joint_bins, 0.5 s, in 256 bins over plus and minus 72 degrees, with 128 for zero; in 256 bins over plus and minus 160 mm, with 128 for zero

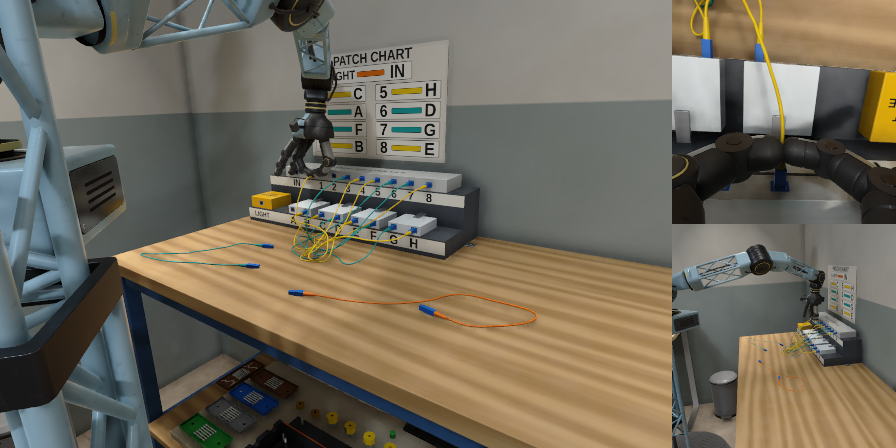R joints 51 72 49 52 -43 74 -55, 819 -444 148, -2 11 -99, 75 66 6, 0, tips 0 -12 158, 30 106 171, 0 8 161, -30 106 171. Torso joints 597. Base. Camera -366 -271 347, 94 -19 -28, -21 -98 -4

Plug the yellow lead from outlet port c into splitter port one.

136 117 129 153 129 119 146 30 128 118 130 128 135 123 128 141 130 128 136 122 128 128 128 128
